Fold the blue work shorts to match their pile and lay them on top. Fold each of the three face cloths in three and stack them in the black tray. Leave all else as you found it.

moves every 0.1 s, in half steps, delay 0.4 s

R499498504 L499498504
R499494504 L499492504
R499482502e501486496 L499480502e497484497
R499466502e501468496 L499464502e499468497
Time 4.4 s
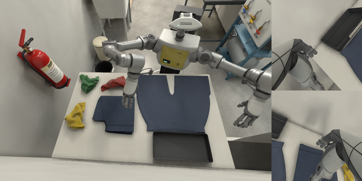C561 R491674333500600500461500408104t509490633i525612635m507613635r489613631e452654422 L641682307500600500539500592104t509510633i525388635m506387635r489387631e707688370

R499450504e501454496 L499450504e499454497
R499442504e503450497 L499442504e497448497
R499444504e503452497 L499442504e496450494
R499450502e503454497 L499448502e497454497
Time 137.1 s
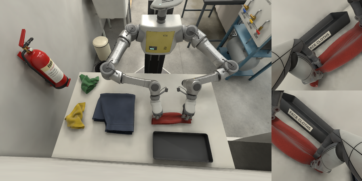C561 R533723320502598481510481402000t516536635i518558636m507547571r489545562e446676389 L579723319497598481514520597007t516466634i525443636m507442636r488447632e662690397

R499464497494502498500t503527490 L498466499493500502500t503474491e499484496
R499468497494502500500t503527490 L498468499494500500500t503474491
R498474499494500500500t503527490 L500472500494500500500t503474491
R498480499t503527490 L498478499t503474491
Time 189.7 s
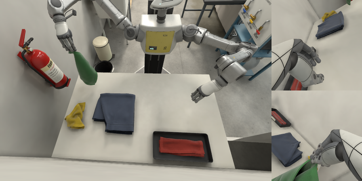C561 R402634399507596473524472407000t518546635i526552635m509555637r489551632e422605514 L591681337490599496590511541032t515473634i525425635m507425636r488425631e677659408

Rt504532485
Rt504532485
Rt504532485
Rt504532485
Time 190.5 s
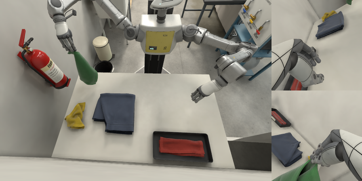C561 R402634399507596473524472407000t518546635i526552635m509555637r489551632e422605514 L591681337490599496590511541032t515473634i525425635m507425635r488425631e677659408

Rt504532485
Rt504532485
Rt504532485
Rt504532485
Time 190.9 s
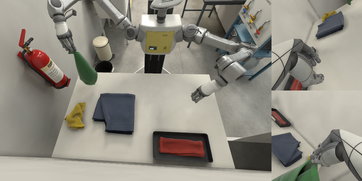C561 R402634399507596473524472407000t518546635i526552635m509555637r489551632e422605514 L591681337490599496590511541032t515473634i525425635m507425635r488425631e677659408

Rt504532485
Rt504532485
Rt504532485
Rt504532485
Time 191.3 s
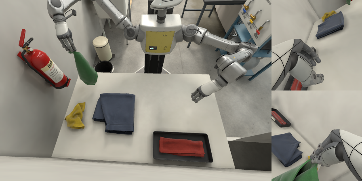C561 R402634399507596473524472407000t518546635i526552635m509555637r489551632e422605514 L591681337490599496590511541032t515473634i525425635m507425635r488425631e677659408

Rt504532485
Rt504532485
Rt504532485
Rt504532485
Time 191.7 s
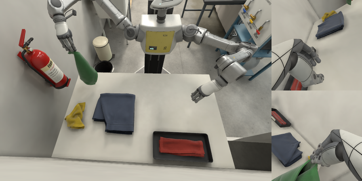C561 R402634399507596473524472407000t518546635i526552635m509555637r489551632e422605514 L591681337490599496590511541032t515473634i525425635m507425635r488425631e677659408

Rt504532485
R504496501494500498500t504532485
R506494500487500496500t504532485e480528517
R511492499477498493500t504532485e468552528
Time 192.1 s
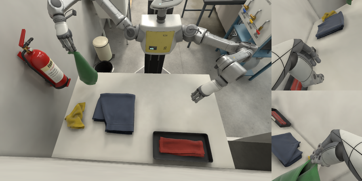C561 R402634399507596473524472407000t518546635i526552635m509555637r489551632e422605514 L591681337490599496590511541032t515473634i525425635m507425636r488425631e677659408

R516490497470498490500t504532485e466562533
R523490495463496490500t504532485
R528490492461496490500t504532485
R531490489464496488500t504532485
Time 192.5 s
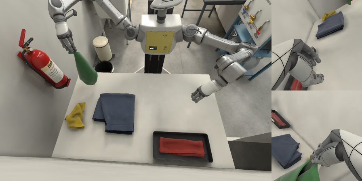C561 R403633398509594467524466409000t518546635i526552635m509555637r489551632e419610517 L591681337490599496590511541032t515473634i525425635m507425635r488425631e677659408

R533490488466498489500t504532485
R536490486468496490500t504532485
R538490487470496490500t504532485
R538490485473496491500t504532485
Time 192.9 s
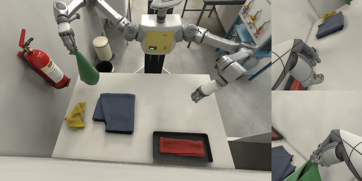C561 R407631396515584448523445419000t518546635i526552635m509555637r489551632e415621523 L591681337490599496590511541032t515473634i525425635m507425636r488425631e677659408

R541490484477496493500t504532485
R543490484480496496500t504532485
R545490483482496496500t504532485
R548490482487496496500t504532485
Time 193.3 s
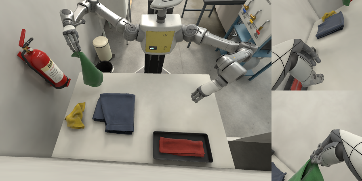C561 R415628392523566429520425436000t518546635i526552635m509555637r489551632e408637525 L591681337490599496590511541032t515473634i525425635m507425636r488425631e677659408

R548488480490496497500t504532485
R550488480t504532485
R555488478496496501500t504532485
R560488477t504532485
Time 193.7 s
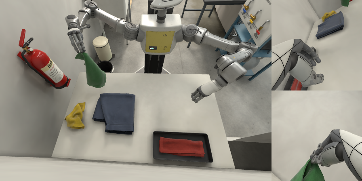C561 R423626388528555422518417448000t518546635i526552635m509555637r489551632e403646521 L591681337490599496590511541032t515473634i525425635m507425636r488425631e677659408

R565488475498494499500t504532485
R569488474498494499500t504532485
R572486473498494499500t504532485
R574488471t504532485
